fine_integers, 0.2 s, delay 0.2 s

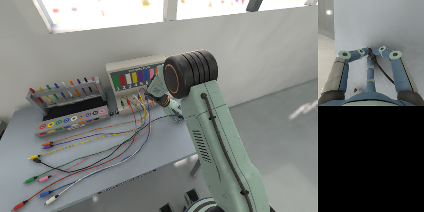R 437 -150 15, -29 -58 -76, 34 68 -65, 12, tips 0 -15 145, 13 5 145, -12 5 145. Base. Camera 47 177 631, 62 -29 -73, -42 -91 0
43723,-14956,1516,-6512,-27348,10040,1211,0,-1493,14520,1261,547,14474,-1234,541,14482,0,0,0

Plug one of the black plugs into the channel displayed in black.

44104,-15110,3288,-6346,-27737,9495,0,0,-385,13921,150,40,13886,-25,133,13895,-4,-11,-2
